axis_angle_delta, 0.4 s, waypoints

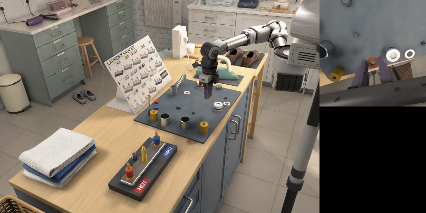R 577 -32 114, 0 0 -100, -6 -100 0, 24. Base. Camera 106 1108 838, 46 -70 -54, -85 -52 -5

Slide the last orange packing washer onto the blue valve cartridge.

position: 2.6 14.5 2.8; rotation: 0.03 -0.06 1.00 2.6; gripper: 0.0
base: 0.0 0.0 0.0
